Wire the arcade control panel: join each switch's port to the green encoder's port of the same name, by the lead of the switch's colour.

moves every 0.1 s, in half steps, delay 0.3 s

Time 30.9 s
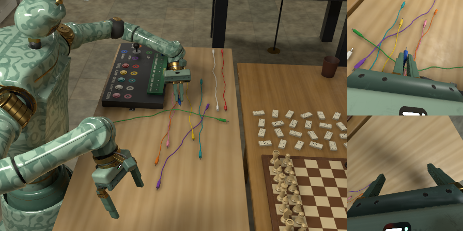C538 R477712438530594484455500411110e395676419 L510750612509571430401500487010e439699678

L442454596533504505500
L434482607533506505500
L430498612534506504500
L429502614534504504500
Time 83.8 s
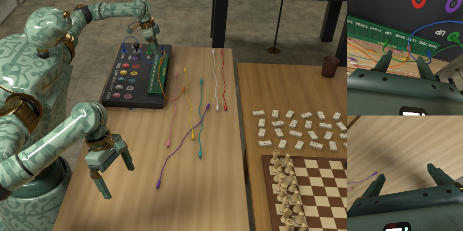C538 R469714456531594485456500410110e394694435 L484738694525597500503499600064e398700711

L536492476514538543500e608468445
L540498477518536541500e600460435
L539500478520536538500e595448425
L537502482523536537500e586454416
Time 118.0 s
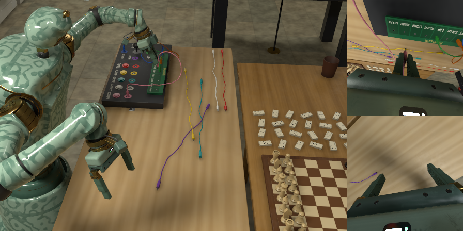C538 R469714456531594485456500410110e393694435 L486733655543590490520501598010e415700707

L498546503
L499524502500500500500
hold
hold
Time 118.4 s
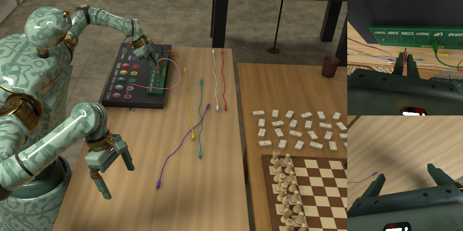C538 R470714456531594485456500410110e393694435 L486746660550585484531500595010e399701711

hold
L499508502
L499516502
L500516500
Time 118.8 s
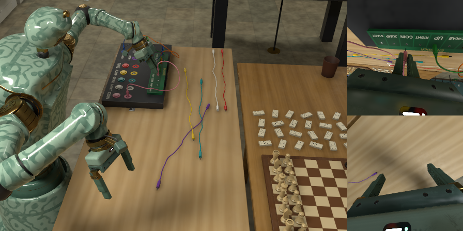C538 R470714456531594485456500410110e393694435 L486747660550585484531500595010e399701711

L500512500
L498510499
L497508501
L499508502
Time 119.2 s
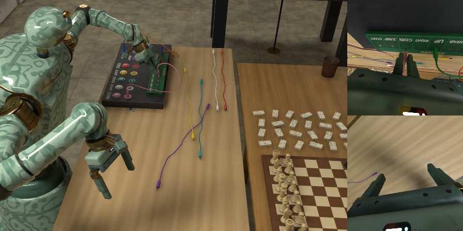C538 R470714456531594485456500410110e393694435 L486750660550585484531500595010e399701711

L500508500
hold
hold
hold
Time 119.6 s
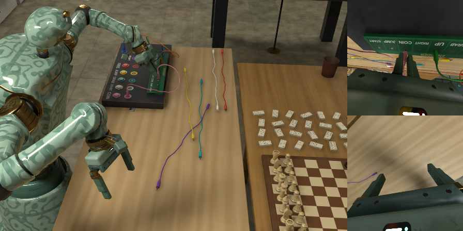C538 R469714456531594485456500410110e393694435 L486752660550585484531500595010e399701711

L498510499
L498518499
L499522502
L499526502
L499522502
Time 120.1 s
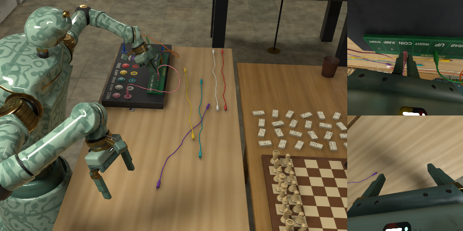C538 R469714456531594485456500410110e393694435 L486753660550585484531500595010e399701711

hold
hold
L499508502
L497498501
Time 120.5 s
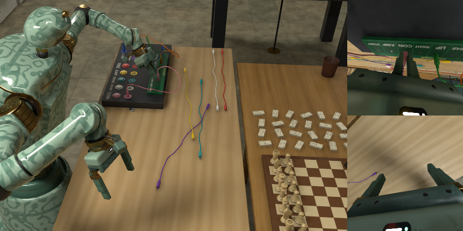C538 R469714456531594485456500410110e393694435 L486754660552584483531500595010e399701711

L497496501
hold
hold
hold
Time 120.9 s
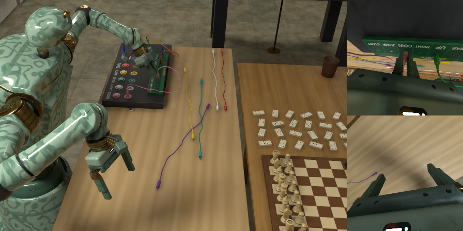C538 R470715456531594485456500410110e393694435 L486754660550585484531500595010e399701711

L498498499
hold
hold
hold
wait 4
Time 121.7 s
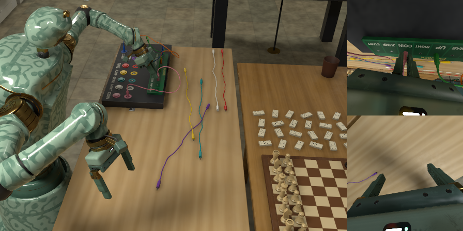C538 R470714456531594485456500410110e393694435 L486754660550585484531500595010e399701711

L498498499500500500510
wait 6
L492488504
L483468508
L480448511503506509500
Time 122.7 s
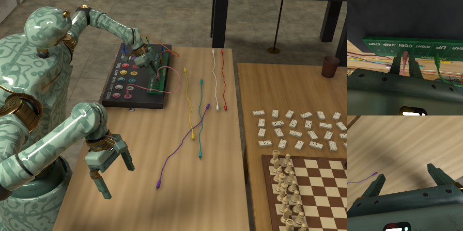C538 R469714456531594485456500410110e393694435 L486754659550585484531500595020e400701711

L483434515507516522533
L496434517513526531500
L508438520517530536500
L524452526521532541500
